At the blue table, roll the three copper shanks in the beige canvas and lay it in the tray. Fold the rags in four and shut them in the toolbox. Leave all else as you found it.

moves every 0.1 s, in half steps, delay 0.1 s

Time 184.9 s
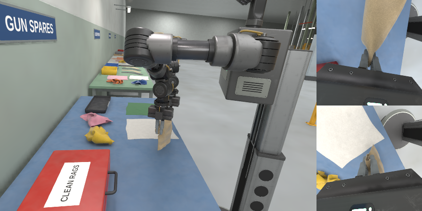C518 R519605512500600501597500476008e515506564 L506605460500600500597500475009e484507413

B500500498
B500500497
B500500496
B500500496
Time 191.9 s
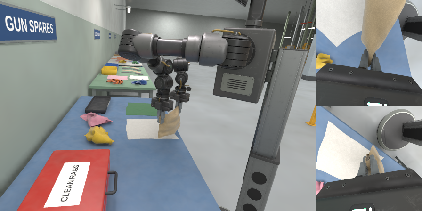C518 R537605538500600501584500446008e550506589 L508605494500600500584500446009e472507456

B500500492
B500500493
B500500493
B500500493
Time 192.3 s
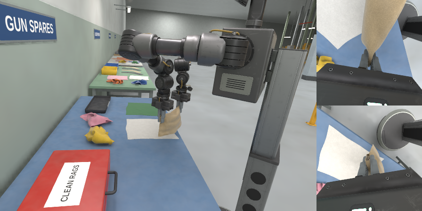C518 R538605540500600501583500444008e552506590 L509605496500600500583500444009e471507459

B500500493
B500500494
B500500494
B500500495
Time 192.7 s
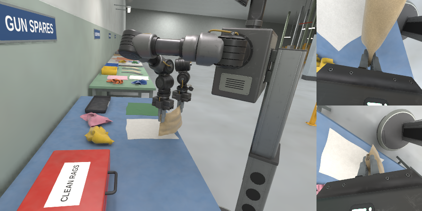C518 R540605541500600501582500443008e555506591 L510605498500600500582500442009e471507461

B500500496
B500500497
B500500497
B500500497
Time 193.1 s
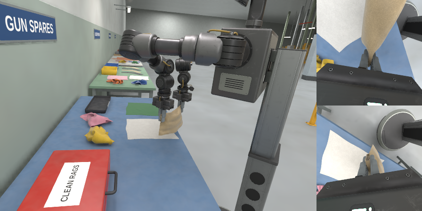C518 R540605542500600501581500442008e556506592 L510605499500600500581500441009e471507463

hold
B500500499
hold
hold
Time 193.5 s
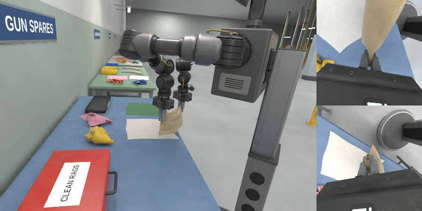C518 R541605542500600501581500441008e556506592 L510605500500600500581500441009e471507464

B500500499
hold
B500500498
B500500497
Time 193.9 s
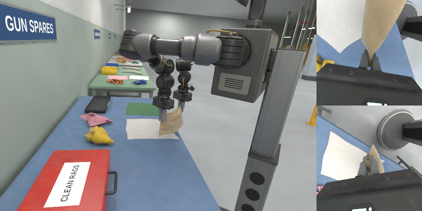C518 R541605542500600501581500441008e557506592 L510605500500600500580500440009e471507464

B500500496
B500500495
B500500495
B500500495
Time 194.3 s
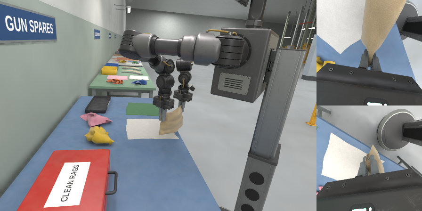C518 R542605543500600501580500440008e558506593 L511605501500600500580500439009e471507466

B500500495
B500500494
B500500493
B500500492
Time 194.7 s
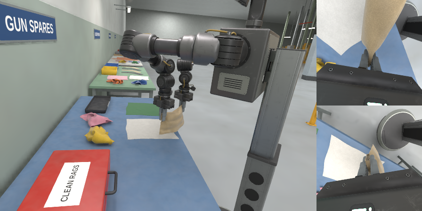C518 R543605544500600501579500439008e560506594 L511605503500600500579500438009e471507468

B500500492
B500500492
B500500492
B500500491
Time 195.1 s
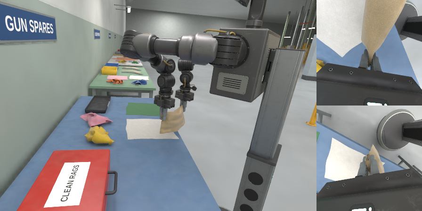C518 R545605546500600501577500437008e563506595 L512605505500600500577500436009e471507471

B500500491
B500500491
B500500491
B500500491
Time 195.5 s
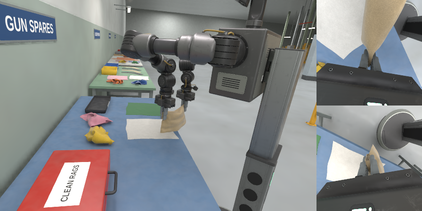C518 R547605548500600501576500435008e566506596 L513605508500600500576500434009e471507475

B500500491
B500500491
B500500490
B500500490
